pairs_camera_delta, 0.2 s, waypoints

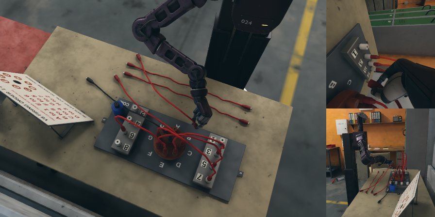R 130 64 1111, -43 82 38, 74 57 -37, 4, tips 16 26 104, 13 49 105, 6 38 52, -9 36 47, -18 35 42. Base. Camera 1178, -1 -41 -91

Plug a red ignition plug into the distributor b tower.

position x=-52 y=+8 z=-34 rotation rx=-2.6 ry=-11.3 rz=-0.3 grip=-4 thumb thumb_x=+0 thumb_y=+24 thumb_z=-11 index index_x=+5 index_y=-24 index_z=-12 middle middle_x=+0 middle_y=+0 middle_z=+1 ring ring_x=+1 ring_y=-1 ring_z=+1 little little_x=+0 little_y=+0 little_z=+0 | base forward=+0 left=+0 turn_left=+0.0
